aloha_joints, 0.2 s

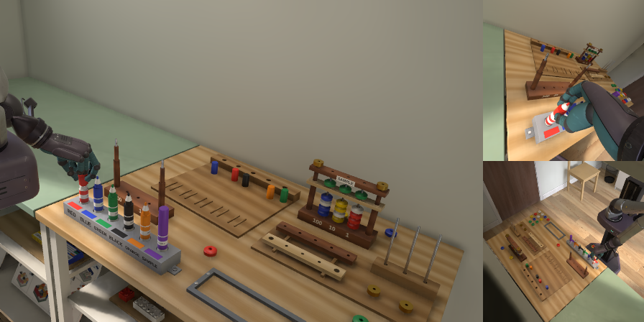R joints -74 54 -23 136 76 -29 27, 349 122 111, 21 1 -98, 77 -62 15, 13, tips 19 34 124, 24 62 125, 6 61 124, -10 43 55, -22 42 51. Torso joints 761. Base. Camera -161 -701 616, 75 51 -42, 60 -79 11
[-1.285, 0.936, -0.396, 2.377, 1.319, -0.512, 0.471, 0.13, 0.019, 0.034, 0.124, 0.024, 0.062, 0.125, 0.006, 0.061, 0.124, -0.010, 0.043, 0.055, -0.022, 0.042, 0.051, 0.761, 0.000, 0.000, 0.000]

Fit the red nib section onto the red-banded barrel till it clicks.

[-1.254, 0.981, -0.355, 2.359, 1.285, -0.542, 0.525, 0.00, 0.019, 0.053, 0.116, 0.022, 0.053, 0.123, 0.006, 0.051, 0.119, -0.010, 0.043, 0.056, -0.022, 0.042, 0.051, 0.761, 0.000, 0.000, 0.000]
